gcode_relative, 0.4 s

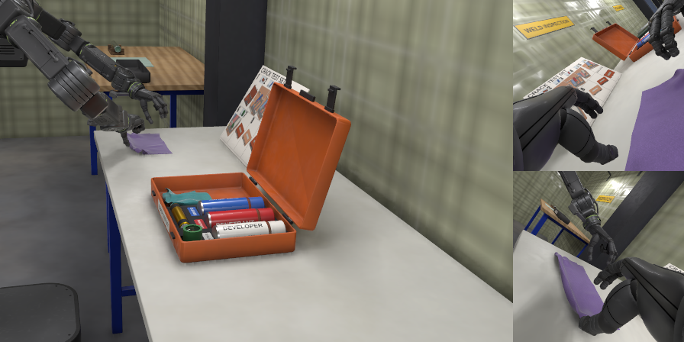R 408 -43 59, 22 46 -86, 50 71 50, 50, tips 13 8 104, 20 70 106, 5 71 105, -8 34 56, -18 33 50. L 515 121 77, 31 -37 -88, -55 68 -48, 50, tips 12 -8 104, 20 -70 105, 5 -71 106, -8 -34 56, -18 -33 49. Base. Camera 180 -1958 607, 31 90 -32, 95 -31 5

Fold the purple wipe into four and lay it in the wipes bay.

T1 G91 G1 X5.8 Y16.4 Z6.1 A-5.9 B0.5 C15.1 S51.0
T2 G91 G1 X17.1 Y-10.3 Z3.2 A6.2 B2.3 C-14.5 S50.3
